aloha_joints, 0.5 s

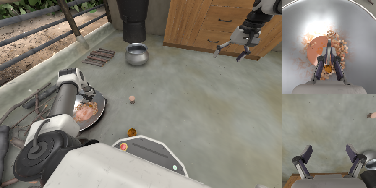R joints 134 0 49 0 -84 0, 679 -248 624, 0 0 -100, 0 100 0, 96. L joints 86 40 66 -84 -36 -37, 406 723 110, -22 62 -75, 96 28 -6, 10. Torso joints 97. Camera 124 25 902, 57 19 -80, 32 -95 0
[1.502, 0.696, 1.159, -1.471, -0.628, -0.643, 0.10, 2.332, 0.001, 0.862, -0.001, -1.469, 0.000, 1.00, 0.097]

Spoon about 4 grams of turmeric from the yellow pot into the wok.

[1.334, 0.440, 1.057, -1.542, -1.204, -0.393, 0.08, 2.333, 0.000, 0.863, -0.001, -1.468, 0.000, 1.00, 0.097]
